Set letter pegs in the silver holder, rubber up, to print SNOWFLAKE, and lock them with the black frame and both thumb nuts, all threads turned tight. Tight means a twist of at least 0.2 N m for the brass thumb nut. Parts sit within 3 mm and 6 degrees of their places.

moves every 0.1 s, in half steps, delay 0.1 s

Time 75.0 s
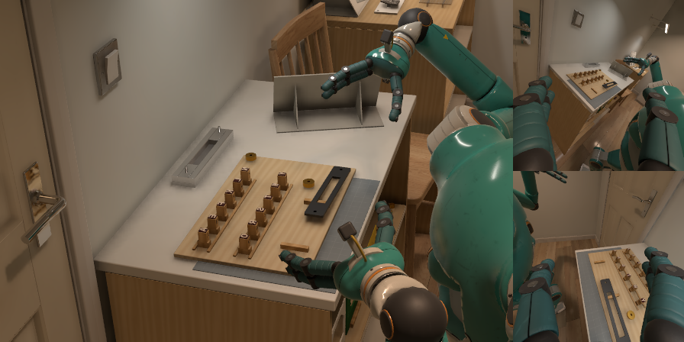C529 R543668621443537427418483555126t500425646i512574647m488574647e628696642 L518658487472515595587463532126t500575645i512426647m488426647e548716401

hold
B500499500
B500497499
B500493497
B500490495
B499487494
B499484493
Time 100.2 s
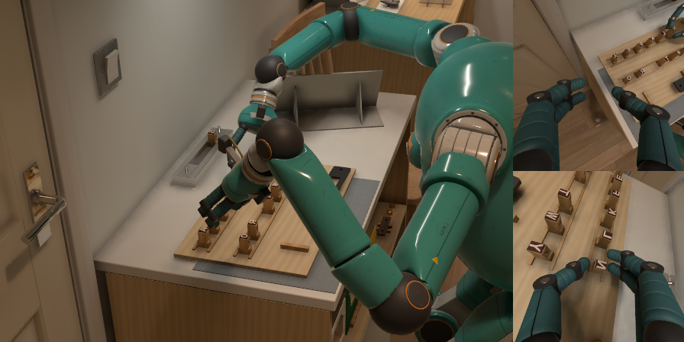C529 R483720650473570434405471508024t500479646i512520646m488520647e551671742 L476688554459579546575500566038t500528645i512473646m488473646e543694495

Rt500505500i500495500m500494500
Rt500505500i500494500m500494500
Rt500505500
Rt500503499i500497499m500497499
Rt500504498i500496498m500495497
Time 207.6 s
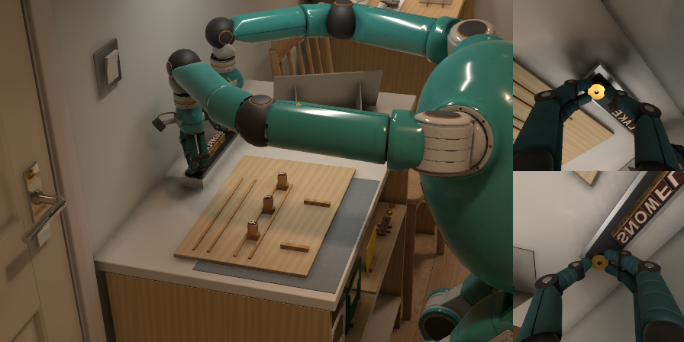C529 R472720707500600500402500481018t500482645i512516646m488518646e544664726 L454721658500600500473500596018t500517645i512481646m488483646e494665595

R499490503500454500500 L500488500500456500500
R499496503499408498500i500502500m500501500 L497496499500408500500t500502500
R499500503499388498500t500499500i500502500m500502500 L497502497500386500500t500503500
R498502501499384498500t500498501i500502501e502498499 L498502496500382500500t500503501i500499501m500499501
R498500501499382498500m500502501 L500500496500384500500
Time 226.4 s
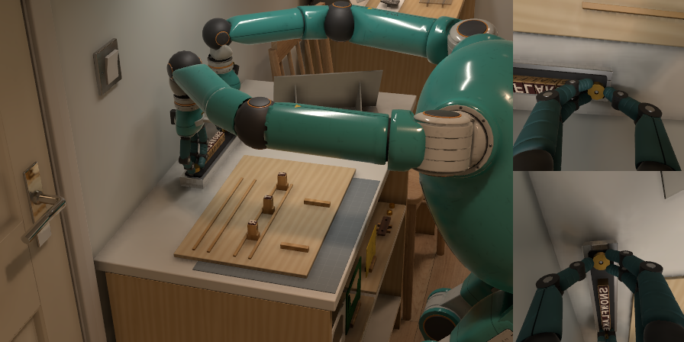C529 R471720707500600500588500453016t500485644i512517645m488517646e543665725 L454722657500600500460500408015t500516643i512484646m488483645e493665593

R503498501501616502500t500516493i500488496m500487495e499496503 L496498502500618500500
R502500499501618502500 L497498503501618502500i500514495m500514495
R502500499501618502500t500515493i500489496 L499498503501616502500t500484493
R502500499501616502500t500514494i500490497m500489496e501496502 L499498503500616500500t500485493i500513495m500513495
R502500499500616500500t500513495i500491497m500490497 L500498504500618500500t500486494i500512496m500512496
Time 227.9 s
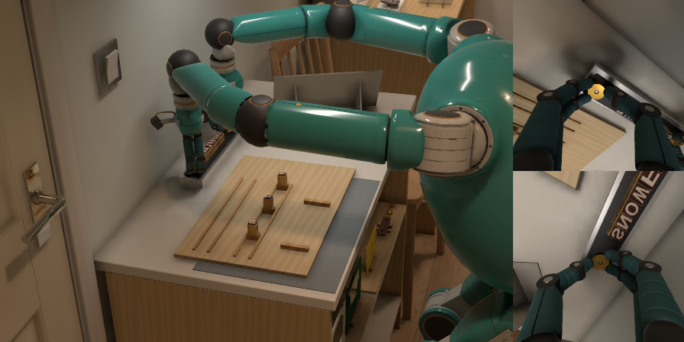C529 R472720707500600500401500485017t500483645i512517646m488517646e544665726 L454722658500600500478500597017t500516644i512483646m488482646e494665595

Rt500502499i500499499m500498499 Lt500497499i500503499m500503499
R500500500t500499500i500501500m500501500 Lt500501500i500499500m500499500
Rt500498500i500502500m500502500 Lt500502500i500498500m500498500
Rt500497500i500503500m500503500 Lt500503500i500498500m500498500
hold
Lt500501500m500499500
Rt500498500
R500498500t500498500i500501501
R500492500m500501500 L502494499
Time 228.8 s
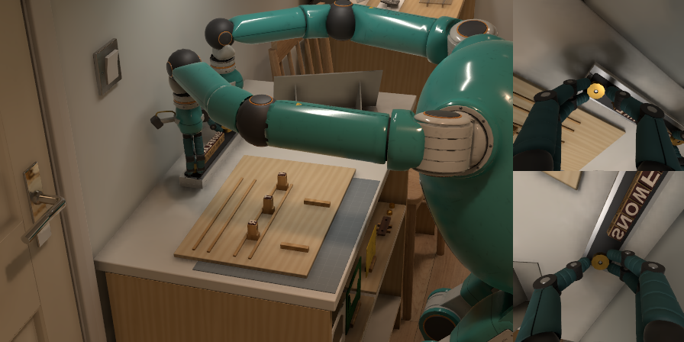C529 R472720707500600500401500485025t500479645i512520646m488520646e544665726 L454722658500600500478500597022t500519644i512481647m488479647e494665595

R498488501500492500500t500499500 L502490499500492500500
R499492503499452498500 L499490498500450500500
R499498503499408498500 L497496499500406500500
R498500501497388499500e500496500 L497500497500388500500t500501500i500499500
R498500501497384499500 L497502497500384500500t500502501i500498500
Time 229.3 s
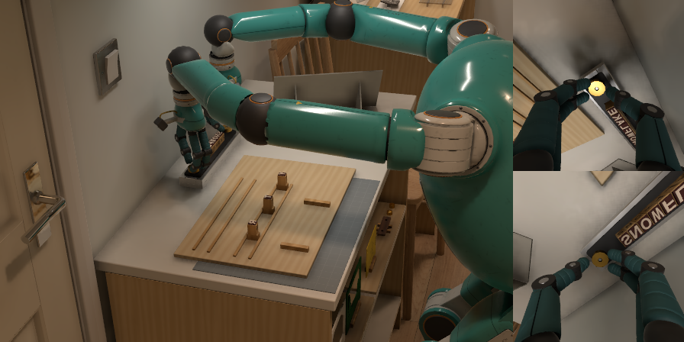C529 R472719707500600500418500442026t500478645i512521647m488521646e544665726 L454720658500600500436500577022t500519644i512481646m488479647e494664595

R498498501500384500500 L498500496500384500500t500503501
R498500501499382498500 L498498496500384500500
R497500499499382498500t500499500 L500500496500384500500
R497500499499384498500e501496497 L500502496500382500500m500499500
R497500499499384498500 L503502497500382500500
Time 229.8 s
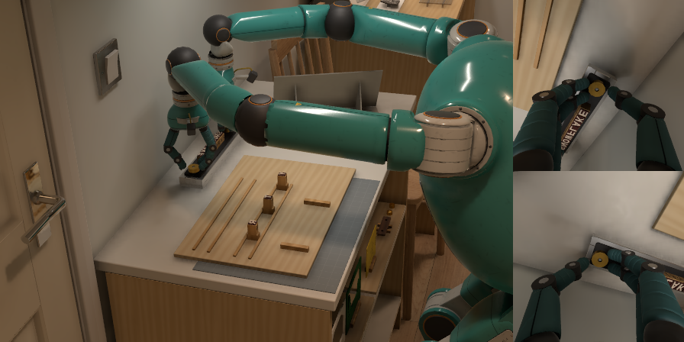C529 R471719707501600500525500403027t500477645i512521647m488521646e543665725 L453720657500600500406499467026t500522645i512479647m488479647e493665594

R497500499497384499500 L504500498501384497500
R499502498497382499500 L504500498501384497500
R499500498500382500500e500496500 L504500498500384500500
R498502496500384500500 L504502500500384500500
R499502498499392498500t500503500i500496500m500497500 L503504501500392500500t500496500i500504500m500504500
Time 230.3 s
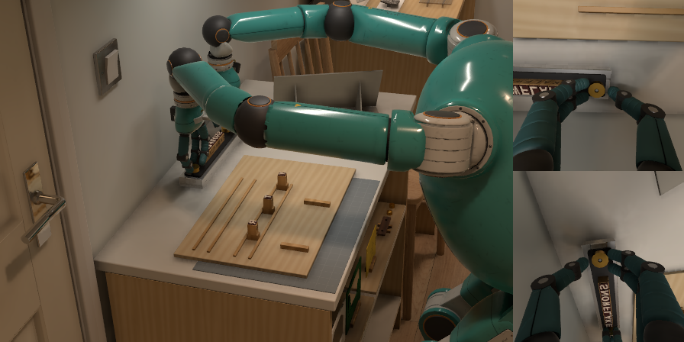C529 R471719707500600500598500479027t500477645i512521647m488521646e543665725 L454720657500600500487500401027t500522645i512479647m488478647e493665593

R500508500499432498500t500504500i500495500m500496500 L500508500499432498500i500505500m500505500
R499510498t500504500i500495500m500496500 L500508500500476500500t500495500i500505500m500505500
R499508498500496500500t500502500i500499500m500499500 L502506499500496500500t500498499i500501499m500502499
R500502500500508500500t500504499i500496499m500497499 L501504497500508500500t500493497i500505498m500506497
R500500500501550502500t500511496i500491497m500492497 L499502498500550500500t500490496i500508497m500510497
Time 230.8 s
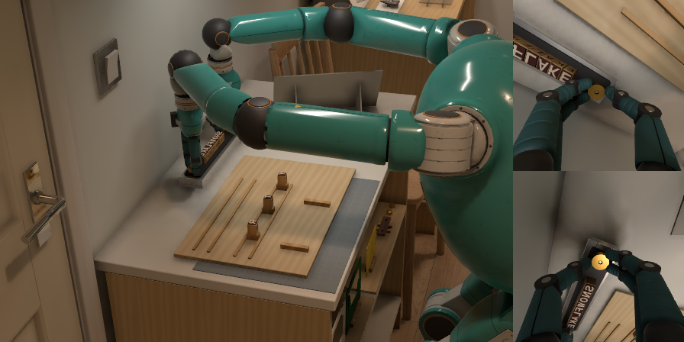C529 R471720707501600500600499507019t500482645i512517647m488518646e543666724 L455722657500600500515500401018t500517644i512483646m488481646e493665593

R501500502501592502500t500516493i500486494m500487495e502494504 L497500499500594500500t500488495i500510496m500513496
R501500502501612502500t500509496i500491496m500491497 L497500499500612500500t500486494i500511496m500514495
R500500500501616502500t500510495i500491496 L496500500500616500500t500488495i500509497m500512496
R500498500501618502500t500511495i500490496m500491497 L496500502500616500500t500487494i500510496m500513495
R501498502501618502500t500512495e501496502 L497500503501616502500
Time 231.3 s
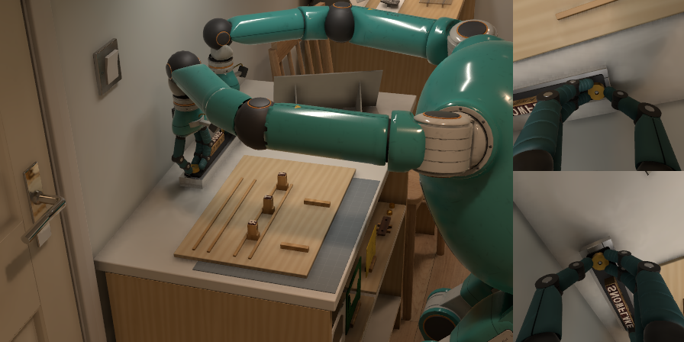C529 R471720707500600500560500420015t500484644i512515646m488516645e543666725 L454722657501600500425501434015t500516644i512485645m488482646e493666593

R501500502501616502500t500514494i500489496m500490496 L499500503501618502500
R503498501501616502500 L500500504500618500500i500509497m500512496
R503498501500618500500t500515494i500487496m500489496e497496499 L500500504498616501500
R502500499500618500500 L500500504501616502500
R502498499503616501500 L503500505501618502500
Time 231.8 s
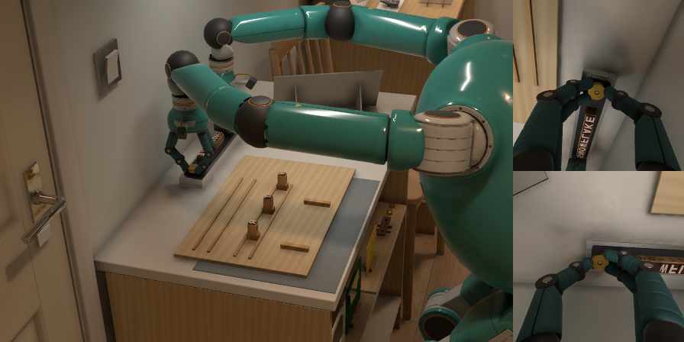C529 R471720707500600499456500410015t500484644i512515646m488516645e544665726 L453722657500600500407500537015t500516644i512485645m488482646e494665595

R502498499503616501500t500511496i500491497m500492498 L503500505500618500500t500489496i500507498m500510497
R502500499501618502500t500504498i500497499m500497499e498494501 L504500505500616500500t500496499i500502499m500503499
R502498499501610502500t500499500i500501500m500501500 L503498503500608500500t500501500i500499500m500499500
R502492499500568500500t500498500i500502500m500502500 L503492503500568500500t500502500i500498500m500498500
R502488499500516500500t500498500i500503500m500502500 L503488501500518500500t500502500i500498500m500498500
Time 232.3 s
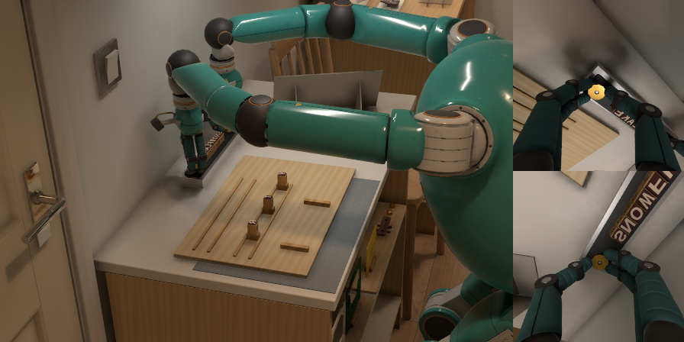C529 R472720707500600500401500484019t500482645i512517646m488518646e544665726 L454721658500600500475500597019t500518645i512483646m488480646e494665595

R501490502500454500500 L500490500500456500500
R499496503500406500500i500502500 L497496499500406500500m500501500
R496500502499388498500t500498500i500503500m500502500 L497500497500386500500t500502500i500498500m500500501
R498502501499384498500e497496497 L497500497500384500500t500503500i500497500m500499500
R498502501499384498500t500498501m500502501 L498502496500384500500t500503501i500497501m500499500
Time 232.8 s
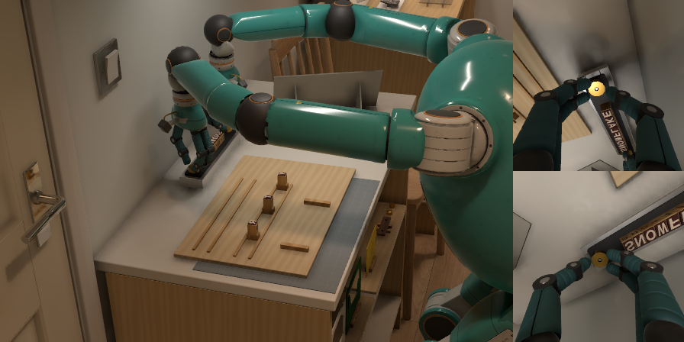C529 R472719707500600500442500419024t500479645i512520646m488520646e544664726 L453720658500600500414500552023t500520645i512481646m488480647e494665595

R498498501499384498500 L500500496500384500500
R497498499499382498500 L500500496500384500500
R497500499497382499500t500499500e499498498 L500500496500382500500
R497502499497384499500 L501500497499382498500
R497500499500384500500 L503500497499384498500
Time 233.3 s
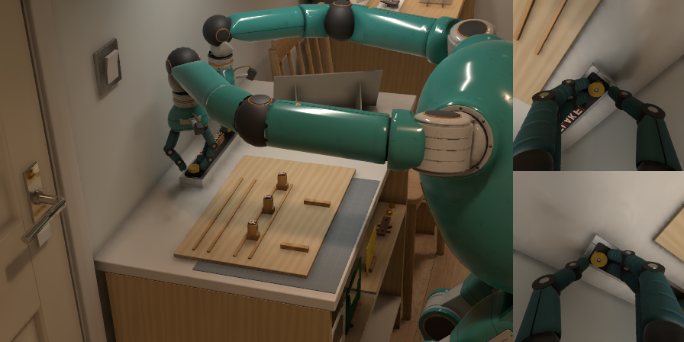C529 R471718707500600499546499411027t500478645i512521646m488521647e543664725 L453720657500600500415500447027t500522645i512479647m488479646e493665594

R499500498500384500500 L504500498500384500500
R499500498499384498500e499496498 L504500498500384500500
R499502498499384498500 L504502500500384500500
R498504496499390498500t500504500i500496500m500495500 L503504501500392500500t500496500i500504500m500504500
R499508498499432498500t500505500 L500508500500432500500t500495500i500505500
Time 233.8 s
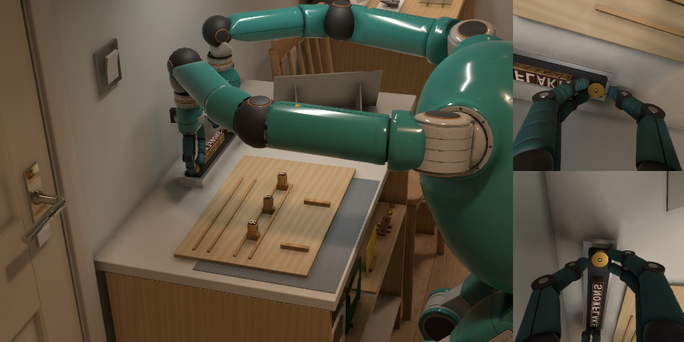C529 R471719707500600500600500499025t500478645i512520646m488520647e543665724 L454720657500600500506500400025t500522645i512479647m488480646e493665593

R500510500500476500500i500496500 L500510500500476500500t500495500i500505500m500504500
Rt500501499i500499499m500498499 L502508499500496500500t500498499i500502499m500502499
R500502500500508500500t500506497i500494498m500494497 L501504497500508500500t500494497i500505498m500506498
R500502500500550500500t500512495i500490496m500490496 L497502499500550500500t500489495i500509496m500510496
R498500501501594502500t500510496i500491497m500492497e503496501 L497500499500592500500t500488495i500510496m500512496
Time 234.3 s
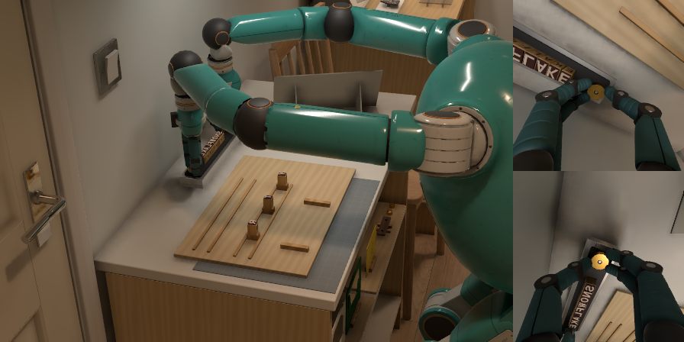C529 R471720707501600500600499493017t500483644i512518646m488516646e543666725 L454722657500600500501500400017t500516644i512483646m488482646e493666593

R498500501501612502500t500511496i500491497m500491497 L497500499500612500500t500486494i500512496m500513496
R501500502501616502500t500512496i500490497m500490497 L496500500500616500500t500485493m500514495
R503500501501616502500t500514494i500488496m500489496e499498503 L496498502500618500500t500484493i500513496m500515495
R503500501501616502500t500516493i500487495m500488495 L496498502500618500500
R503500501500618500500i500488496 L497500503500616500500
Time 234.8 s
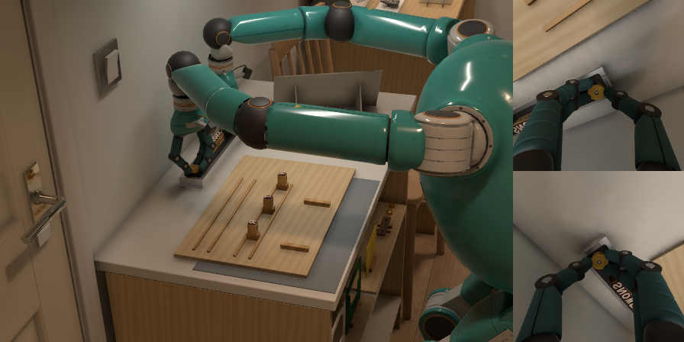C529 R471720707500600500551500414016t500483644i512517645m488515646e543666725 L454722657500600500418500443016t500516644i512484646m488482646e493666593

R503500501500618500500t500517493i500487496m500488496e501498502 L497498503501616502500
R503500501503616501500 L500498504501618502500t500485494i500510496m500513496
R504500500503616501500 L500498504501616502500
R504500498501618502500t500515494i500488496m500489496e498498501 L502500504500616500500t500486494
R504500498501618502500t500514494i500489496 L503500505500618500500t500487495m500512496
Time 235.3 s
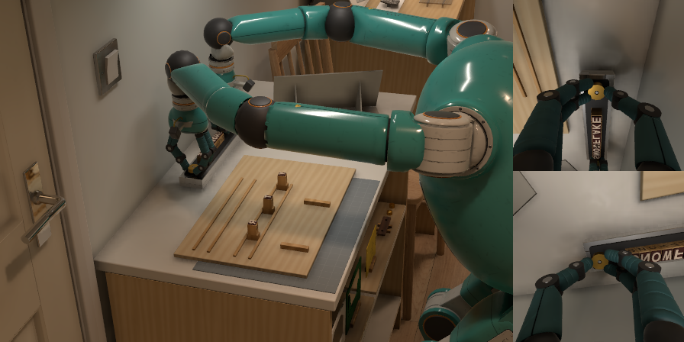C529 R471720707500600500437500422015t500483644i512516646m488515646e544665726 L453722658500600500417500556016t500516644i512485646m488482646e494666595

R503500497501616502500i500490496m500490496 L504500505501618502500i500509497
R501500497500608500500t500513495i500490497e499498498 L504500505501608502500
R501500497500568500500t500512495m500491497 L503500503500568500500t500488495i500508497m500511496
Ri500491497
R500500500500504500500 L503500501500504500500
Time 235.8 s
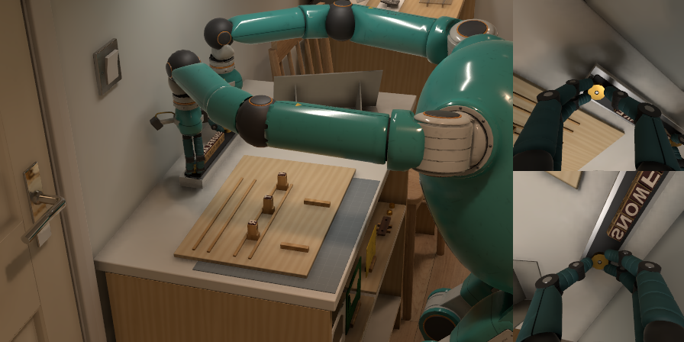C529 R472720707501600500401501485016t500483644i512517646m488515646e544665726 L454722658500600500477500597016t500516645i512484646m488482646e494666595

hold
Rt500509497i500492498m500493498
Rt500505498i500496499m500496499 Lt500491497i500506498m500508498
Rt500502499i500498499m500499499 Lt500497499i500502499m500503499
Rt500499500i500501500m500501500 Lt500501500i500499500m500499500
Rt500498500i500502500m500502500 Lt500502500i500498500m500498500
Rt500498500i500503500m500503500 Lt500503500i500497500m500497500
hold
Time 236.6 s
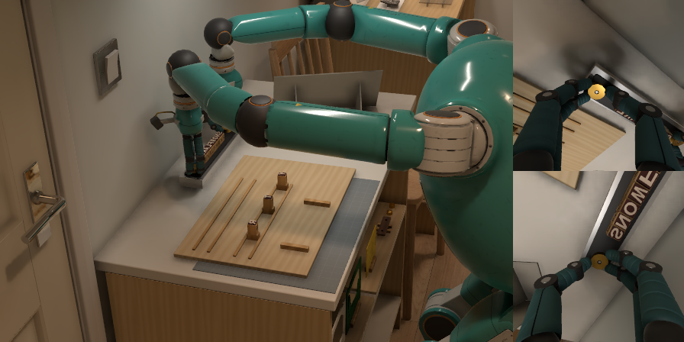C529 R472720707501600500401501486020t500481645i512518646m488517646e544665726 L454722658500600500478500597020t500518645i512482646m488481647e494665595

Ri500501500 L500500500m500499500
R500500500t500499500m500503500
R500498500t500498500i500501500 L500498500t500501500i500499500
R500492500 L500492500
R500488500500492500500 L500488500500492500500t500502500i500499500
R500492500500450500500 L497492499500452500500i500499500
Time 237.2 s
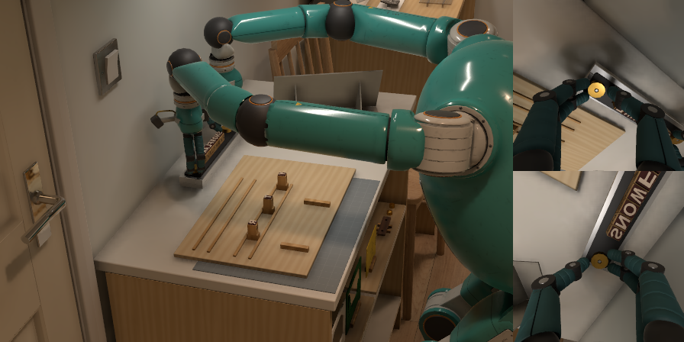C529 R472719707501600500401501483026t500478645i512521646m488521646e544664726 L454720658500600500475500597025t500521645i512480646m488479647e494665595

R499496503498408501500 L497498497500408500500
R499500503497388499500 L498500496500388500500
R499500503499384498500e497496497 L498500496500384500500
R497500499499384498500 L498500496500382500500
R496500502499384498500 L498500496500382500500
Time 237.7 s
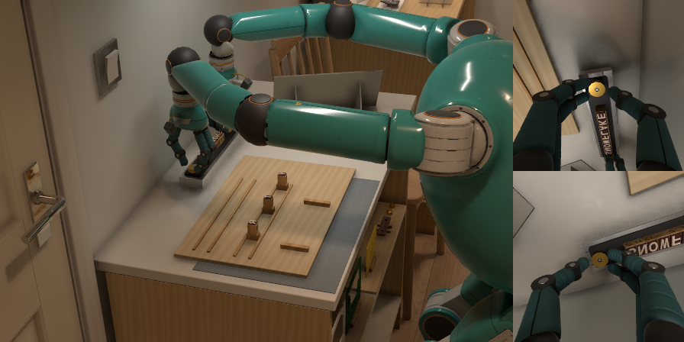C529 R471718707500600500460500408026t500478645i512521646m488521646e543664726 L453720657500600500405500532027t500523645i512479646m488479647e494665595

R496502500499382498500 L501500497500384500500
R497500499500382500500e500496500 L501500497501384497500
R499500498497384499500 L501500497501384497500
R497498499497384499500 L503500497500384500500
R497500499499384498500 L504500498500384500500
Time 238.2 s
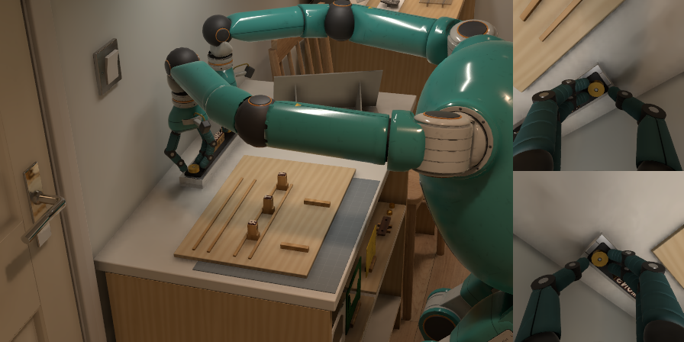C529 R471718707500600499564499423026t500478645i512521646m488521646e543665725 L454720657500600500429500430027t500523645i512479646m488479647e493665593

R499502498500382500500e500496500 L504502498500384500500
R500502496499382498500 L504502500499382498500
R499502498499392498500t500503500i500497500m500497500 L503504501499390498500t500497500i500504500m500504500
R499508498500432500500i500496500m500496500 L503508501500432500500t500496500m500505500
R500510500t500503500m500496500 L500510500i500505500m500505500
